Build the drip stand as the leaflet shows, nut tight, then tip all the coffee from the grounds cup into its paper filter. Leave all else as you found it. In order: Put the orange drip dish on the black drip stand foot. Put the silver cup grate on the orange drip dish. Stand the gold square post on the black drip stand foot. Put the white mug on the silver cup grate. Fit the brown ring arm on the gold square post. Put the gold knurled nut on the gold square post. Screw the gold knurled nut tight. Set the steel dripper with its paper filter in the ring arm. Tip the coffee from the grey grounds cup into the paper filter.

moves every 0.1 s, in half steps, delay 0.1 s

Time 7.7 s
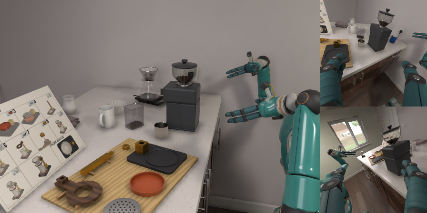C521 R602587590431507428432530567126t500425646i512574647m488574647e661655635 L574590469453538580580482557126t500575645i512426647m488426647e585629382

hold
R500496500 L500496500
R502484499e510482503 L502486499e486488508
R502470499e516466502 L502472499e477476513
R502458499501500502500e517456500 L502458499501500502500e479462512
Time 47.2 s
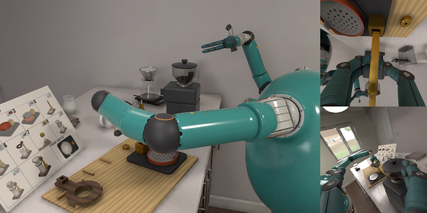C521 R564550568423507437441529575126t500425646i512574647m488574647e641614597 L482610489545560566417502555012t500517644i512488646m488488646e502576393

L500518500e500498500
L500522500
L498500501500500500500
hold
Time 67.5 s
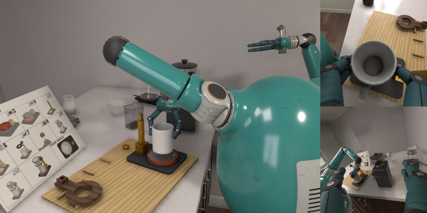C521 R610550567400507495497529596126t500425646i512574647m488574647e689614545 L503616477483576438403500526070t500545646i512457647m488458647e467539464

L501510502
L501510502503500501500
L500510500
L500510500500500500500
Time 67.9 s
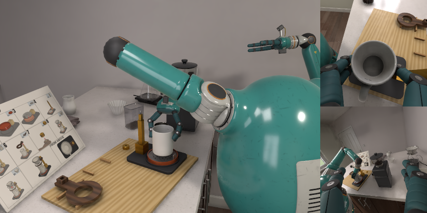C521 R610550567400507495497529596126t500425646i512574647m488574647e689614545 L503619478483577439403499526070t500545646i512457647m488458647e467540466

L500510500
L500510500
L500510500
L500510500
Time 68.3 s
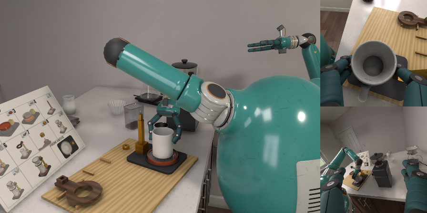C521 R610550567400507495497529596126t500425646i512574647m488574647e689614545 L503622478483577438403500526070t500545646i512457647m488458647e467541467

L501510502
L501498502
hold
hold
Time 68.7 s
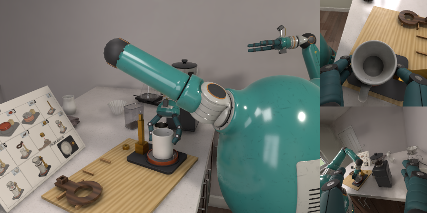C521 R610550567400507495497529596126t500425646i512574647m488574647e689614545 L503622478483577438403500526070t500545646i512457647m488458646e467541467

hold
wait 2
L500500500t500477497i500518498m500518498
Lt500491500i500507500m500507500
Lt500501500i500499500m500499500
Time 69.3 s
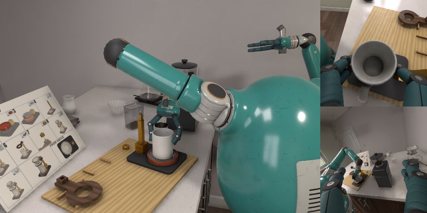C521 R610550567400507495497529596126t500425646i512574647m488574647e689614545 L503622478483577438403500526070t500545646i512457647m488458646e467541467

Lt500502500i500498500m500498500
Lt500503500i500497500m500497500
Lt500503500i500496500m500496500
Lt500503500
Li500497500m500497500
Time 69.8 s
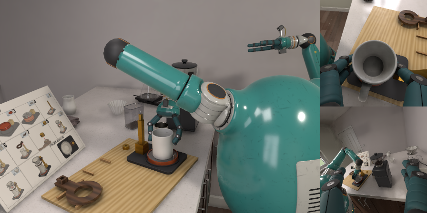C521 R610550567400507495497529596126t500425646i512574647m488574647e689614545 L503622478483577438403500526077t500549646i512454647m488455647e467541467

Lt500501500m500498500
Lt500499500m500498500
L501498502t500502500i500497500m500496500
L503490507i500496500m500496500
L506478515
L508460525
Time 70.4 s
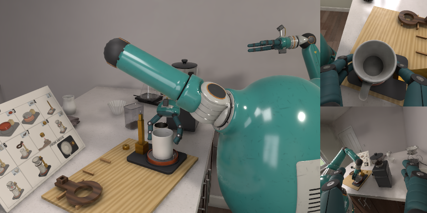C521 R610550567400507495497529596126t500425646i512574647m488574647e689614545 L503621478483577438403500526085t500552646i512450647m488450647e467541468

L507448534
L505446539501504497500
L500450543500508496500t500495500i500503500m500503500
L489456549503520490500t500493500i500511500m500511500
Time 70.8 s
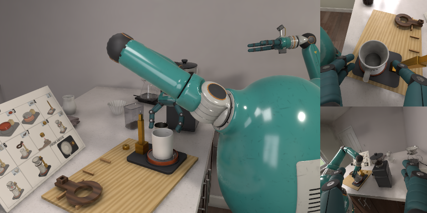C521 R610550567400507495497529596126t500425646i512574647m488574647e689614545 L504611485483577439404500527087t500553646i512448647m488448647e470537469

L477466556506532483500i500511500
L462476562510544477500t500495500i500504500m500505500e500498496
L451484566511554472500t500498500
L446488564510558470500t500498500i500504500m500504500
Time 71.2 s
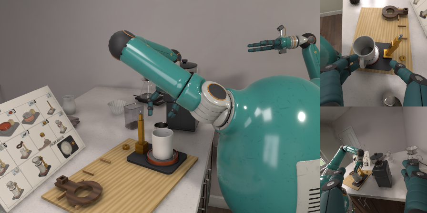C521 R610550567400507495497529596126t500425646i512574647m488574647e689614545 L499603498480582447413510548071t500546646i512457647m488458647e471535469

L439490558512558470500t500502500i500503500m500502500
L431494544512558470500t500497500
L427500527512558471500t500491499i500505499m500506499
L417506509514558471500t500498500i500501500m500501500
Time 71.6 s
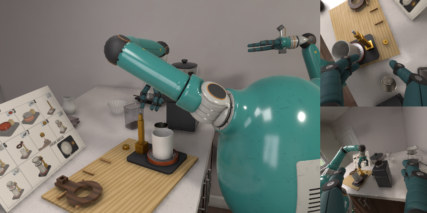C521 R610550567400507495497529596126t500425646i512574647m488574647e689614545 L486601510481591463445521581069t500545646i512459647m488459647e467539464

L412510494512558470500t500495500i500504500m500504500
L410514479511556472500t500502500i500498500m500497500
L414518467511552474500m500498500
L419522452509548475500
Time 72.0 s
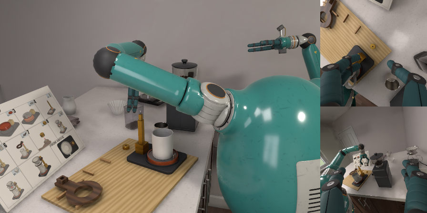C521 R610550567400507495497529596126t500425646i512574647m488574647e689614545 L468604510490597479488520597061t500540646i512462647m488462646e461546449

L425524439508544477500
L430526431507540480500
L434528425507538480500
L436530420508536482500
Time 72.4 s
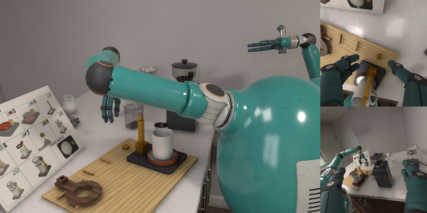C521 R610550567400507495497529596126t500425646i512574647m488574647e689614545 L451609498502599488524511596065t500542645i512459646m488460646e460553432

L439530416507532484500
L445526414504524488500e511526446
L452524411503518490500
L458522409502512495500
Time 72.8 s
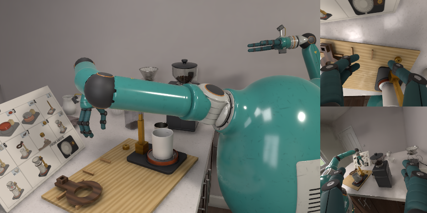C521 R610550567400507495497529596126t500425646i512574647m488574647e689614545 L439614483510599492545503589065t500542645i512459646m488460646e463558418

L462520403
L464518402
L467520404
L467520404
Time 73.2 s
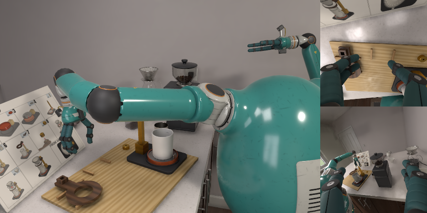C521 R610550567400507495497529596126t500425646i512574647m488574647e689614545 L429620460513599493551500586065t500542645i512459646m488460646e468563406

L469518405499500498500
L474514422
L480512443498500501500
L490506469
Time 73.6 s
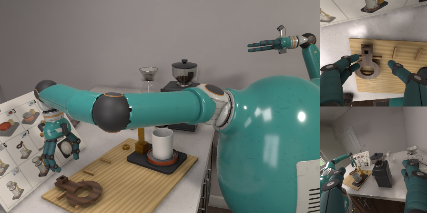C521 R610550567400507495497529596126t500425646i512574647m488574647e689614545 L423624440514599493551499586065t500542645i512459646m488460646e473564398

L496502491
hold
hold
L499510503t500497500i500503500m500503500
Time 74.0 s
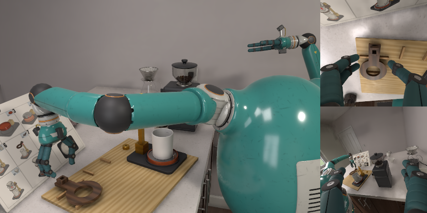C521 R610550567400507495497529596126t500425646i512574647m488574647e689614545 L421625436513599492551500586065t500542645i512459646m488460646e473564397

L499524503t500495500i500505500m500505500
L497538503t500495500
L495546504t500495500i500505500m500505500
L496544501i500503500m500502500
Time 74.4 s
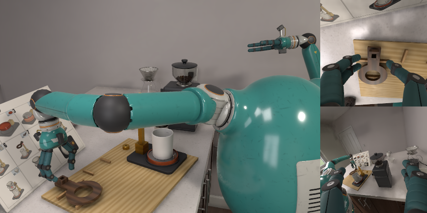C521 R610550567400507495497529596126t500425646i512574647m488574647e689614545 L421631437514599492551500586056t500537645i512463646m488464646e473564398

L498538501t500490498i500507499m500507499
L500530500t500497500i500502500m500502500
L500520500t500501500m500501500
L500510500t500504501m500498501
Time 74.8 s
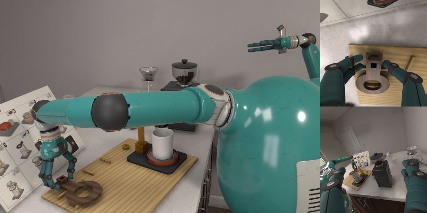C521 R610550567400507495497529596126t500425646i512574647m488574647e689614545 L420638437514599492550500586045t500531645i512468646m488468646e471564399

hold
Li500499500m500499500
Lt500496500i500504500m500504500
Lt500495500i500505500m500505500
Lm500505500
Lt500495500i500505500m500505500
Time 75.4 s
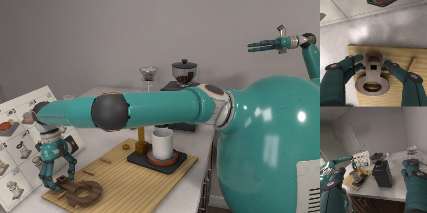C521 R610550567400507495497529596126t500425646i512574647m488574647e689614545 L420639437513599492550500586045t500532645i512470646m488469647e471564399

Lt500495500i500505500m500505500
Lt500495500i500505500m500505500
Lt500495500i500505500m500505500
Lt500499500i500501500m500501500
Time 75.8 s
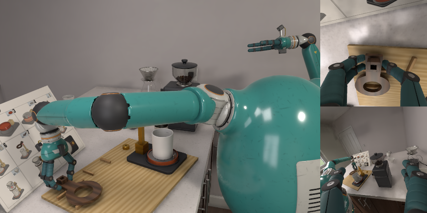C521 R610550567400507495497529596126t500425646i512574647m488574647e689614545 L420639437513599492550500586034t500526646i512475647m488475647e471564399

Lt500490497i500507498m500507498
Lt500481493i500514495m500515495
Lt500474489i500520493m500520493
hold
Lt500475490i500520494m500520494
Lm500520493
hold
L500498500
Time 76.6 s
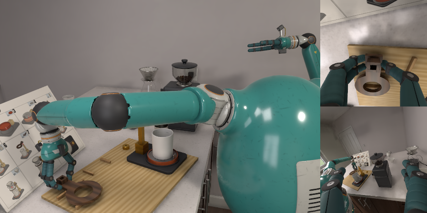C521 R610550567400507495497529596126t500425646i512574647m488574647e689614545 L420639437513599492550500586031t500524645i512476646m488476646e471564399

L500486500
L501472502e504504494
L505456513503504501500e505504491
L509442529505508502500e506498493
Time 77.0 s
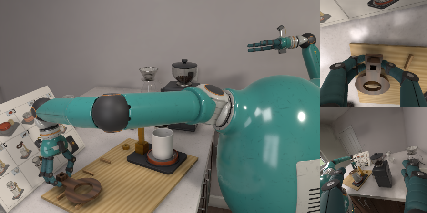C521 R610550567400507495497529596126t500425646i512574647m488574647e689614545 L420635437513599492551500586031t500524645i512476646m488476646e472565399

L515436550510512505500e504498494
L522438573516516507500e503502497
L526438584519518510500
L528438588517520511500
